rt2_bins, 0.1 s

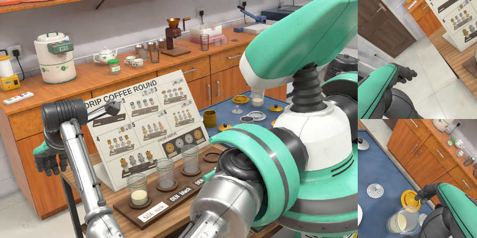R 636 -530 118, 0 -1 -100, 96 28 0, 72, tips 15 3 124, 24 91 126, 6 91 125, -10 40 66, -21 39 60. L 350 447 243, 0 0 -100, -100 1 0, 96, tips 15 12 123, 21 -106 124, 4 -106 125, -13 -107 122, -28 -104 102. Base. Camera -327 652 685, 72 -55 -43, -63 -77 -7

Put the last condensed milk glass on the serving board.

0 128 128 122 128 128 128 73 128 129 128 128 127 128 128 128 128 128 128 128 128 128 128 128 128 128 128 128 128 0 128 128 128 128 128 128 128 128 128 128 128 128 128 128 128 128 128 128
